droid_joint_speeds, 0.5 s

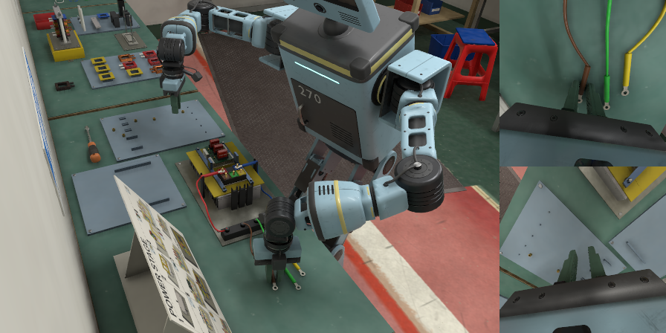R joints 117 79 -94 121 90 -89 -90, 397 -388 145, -1 -1 -100, 74 67 -1, 22. L joints 108 42 -105 87 -95 70 102, 545 266 5, 1 1 -100, -83 56 -1, 15. Torso joints 430. Base. Camera 1088 751 911, -53 -59 -61, -76 65 3

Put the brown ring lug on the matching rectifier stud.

[0.00, 0.00, 0.00, 0.00, 0.00, 0.00, 0.00, 0.80, 0.05, 0.02, 0.02, 0.05, 0.02, 0.06, -0.02, 1.00, 0.000, 0.000, 0.000, 0.000]
